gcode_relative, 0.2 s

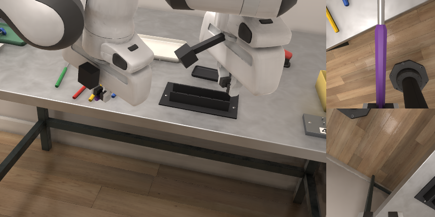R 539 -212 191, 1 0 -100, 78 63 1, 16. L 535 34 112, 9 15 -98, -31 -94 -17, 8. Camera -57 -245 516, 81 20 -56, 29 -95 8

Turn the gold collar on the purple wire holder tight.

T1 G91 G1 X-0.4 Y0.3 Z0.0 A0.0 B-0.2 C0.1 S16.2
T2 G91 G1 X27.4 Y-15.5 Z-7.4 A-1.9 B0.0 C8.1 S0.0
